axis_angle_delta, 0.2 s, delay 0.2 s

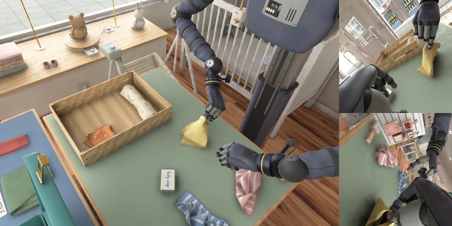R 322 -44 895, 55 1 -83, 19 97 14, 0, tips 15 37 125, 17 51 126, 7 45 63, -10 43 56, -22 42 51. L 426 136 918, 10 -36 -93, -23 90 -38, 30, tips 15 -16 124, 15 -78 125, 7 -44 75, -10 -40 66, -22 -40 59. Base. Camera 872 329 1604, -46 -51 -72, -76 65 3

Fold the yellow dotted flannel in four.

right position: 0.2 0.0 0.2; rotation: 0.32 0.62 -0.71 1.4; gripper: 0.0; thumb: 0.2 2.5 -1.0; index: 0.5 -2.3 -1.1; middle: 0.0 0.0 0.0; ring: 0.0 0.0 0.0; little: 0.0 0.0 0.0
left position: 0.0 0.0 0.0; gripper: 3.0; thumb: 0.0 0.0 0.0; middle: 0.0 0.0 0.0; little: 0.0 0.0 0.0
base: 0.0 0.0 0.0
